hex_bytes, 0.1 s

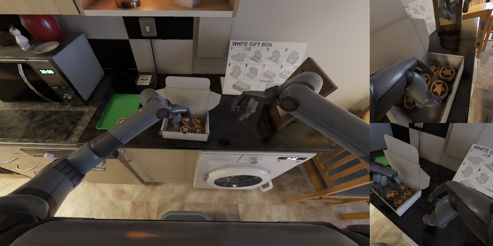R 224 425 381, -39 91 -17, -18 11 98, 36, tips 17 21 124, 26 73 124, 6 73 125, -13 41 66. L -2 534 403, 21 96 -21, -70 -1 -71, 39, tips 17 -8 123, 27 -83 125, 6 -44 74, -13 -40 66. Base. Head 1 52. Camera 589, 0 79 61, 100 0 0

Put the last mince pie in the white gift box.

800800800800800800A0C8008008008008008008008008008008008007DF83774681D8007AD8BE7FF8218008057DB800800800800800800800800800800800800
